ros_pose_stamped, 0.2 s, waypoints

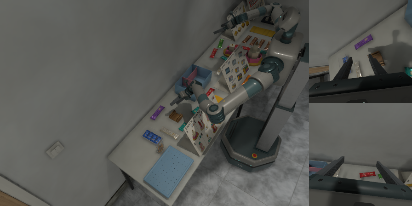R 615 -391 388, 76 -10 -64, -13 -99 -1, 128. L 643 456 193, 56 30 -78, -25 -83 -50, 64. Base. Camera 75 1438 1560, 40 -51 -76, -85 -52 -10
right_pose: {position: {x: 0.6146, y: -0.3907, z: 0.3876}, orientation: {x: 0.903, y: -0.062, z: 0.424, w: 0.026}}
right_gripper: {position: 0.1280}
left_pose: {position: {x: 0.6432, y: 0.4558, z: 0.1932}, orientation: {x: -0.921, y: 0.196, z: -0.257, w: 0.215}}
left_gripper: {position: 0.0639}
base: {forward: 0.0000, left: 0.0000, turn_left: 0.000}

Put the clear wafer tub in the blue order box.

right_pose: {position: {x: 0.6146, y: -0.3910, z: 0.3877}, orientation: {x: 0.905, y: -0.057, z: 0.421, w: 0.026}}
left_pose: {position: {x: 0.6274, y: 0.5397, z: 0.1932}, orientation: {x: -0.951, y: 0.057, z: -0.245, w: 0.180}}
